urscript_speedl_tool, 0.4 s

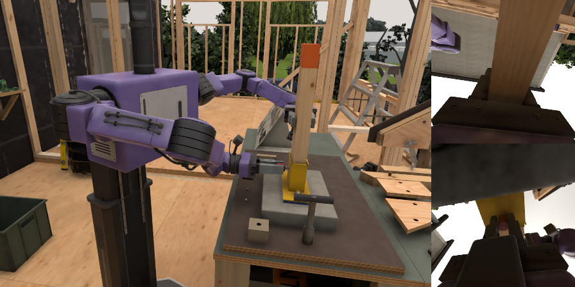R 205 374 826, 98 0 -19, 19 0 98, 22. L 252 219 800, -18 -1 -98, 98 -1 -18, 42. Base. Camera 504, 0 34 94, 100 -1 0

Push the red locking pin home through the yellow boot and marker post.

speedl(in_tool([0.000, 0.000, 0.024, 0.00, 0.00, 0.00]), a=5) # right
rq_move(254) # right
speedl(in_tool([0.000, 0.000, 0.000, 0.00, 0.00, 0.00]), a=5) # left
rq_move(167) # left
set_base([0.000, 0.000, 0.000])
